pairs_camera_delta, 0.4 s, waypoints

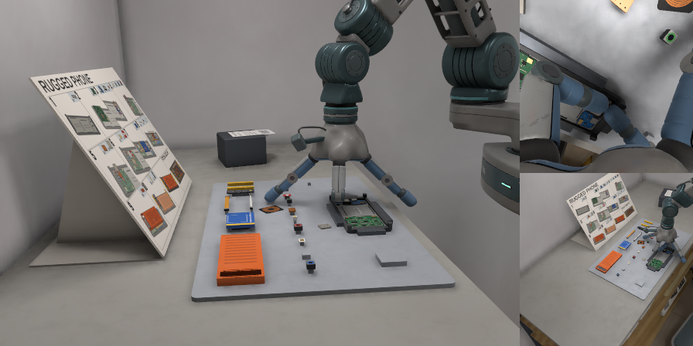R 144 64 902, 1 97 24, 17 -24 96, 1, tips 0 -10 128, 126 0 136, 0 10 128, -128 0 134. Camera 286, -4 -97 -24

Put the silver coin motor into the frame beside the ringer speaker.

position x=+0 y=+0 z=+0 grip=+8 thumb thumb_x=+0 thumb_y=-4 thumb_z=+0 index index_x=+0 index_y=+0 index_z=+1 middle middle_x=+0 middle_y=+4 middle_z=+0 ring ring_x=+0 ring_y=+0 ring_z=+1
